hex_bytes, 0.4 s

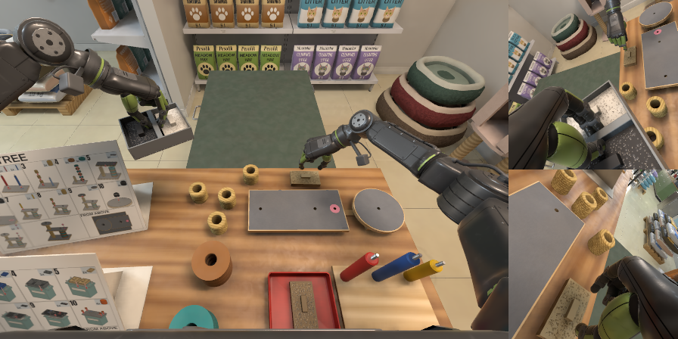R 197 586 465, 0 100 10, -100 -1 3, 29, tips 15 16 124, 15 77 125, 6 44 74, -10 40 66, -21 40 59. L -244 349 415, -1 100 -1, -87 -1 -50, 7, tips 15 -35 124, 23 -57 125, 7 -57 125, -10 -43 56, -22 -42 51. Base. Head 0 52. Camera 680, 0 79 61, 100 0 0

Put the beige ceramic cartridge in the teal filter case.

7FF7FF82D800800800AFF800800800800800800800800800800800800800800800800800800800800800FFF800800800800800800800800800800800800800800800800800800800800
